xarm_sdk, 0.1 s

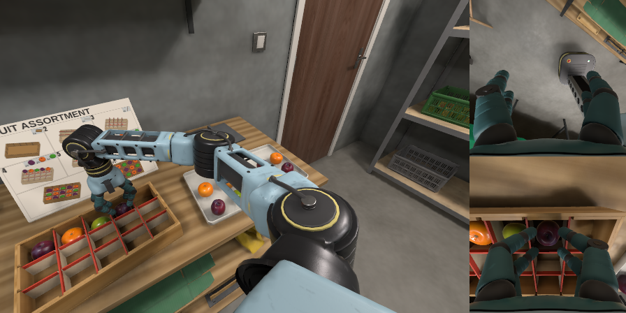R 585 -259 74, 0 0 -100, -37 -93 0, 30, tips 19 -23 131, 19 23 131, -19 23 131, -19 -23 132. L 321 385 297, 0 0 -100, 0 -100 0, 112, tips 19 66 131, 19 -66 131, -19 -66 131, -19 66 131. Base. Head -62 38. Camera 93 -76 556, 37 -70 -61, -89 -46 0
right.set_servo_cartesian([584.9, -259.2, 74.2, -179.8, -0.1, -22.0])
right.set_gripper_position(229)
right.move_thumb(18.7, -23.4, 131.2)
right.move_index(18.6, 22.9, 130.8)
right.move_middle(-18.6, 23.5, 131.1)
right.move_ring(-18.6, -23.1, 131.5)
left.set_servo_cartesian([320.9, 384.8, 296.5, 179.9, 0.1, 0.0])
left.set_gripper_position(850)
left.move_thumb(18.6, 66.1, 131.0)
left.move_index(18.6, -66.1, 131.1)
left.move_middle(-18.6, -66.1, 131.1)
left.move_ring(-18.6, 66.1, 131.0)
base.move(0.0, 0.0, 0.0)
head.move(-62.4, 37.8)

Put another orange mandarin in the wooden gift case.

right.set_servo_cartesian([584.2, -259.7, 87.6, -179.8, -0.1, -22.0])
right.set_gripper_position(332)
right.move_thumb(18.7, -34.4, 131.2)
right.move_index(18.6, 33.9, 130.8)
right.move_middle(-18.6, 34.5, 131.1)
right.move_ring(-18.6, -34.1, 130.5)
left.set_servo_cartesian([321.0, 384.9, 296.5, 179.9, 0.1, 0.0])
head.move(-62.2, 37.8)
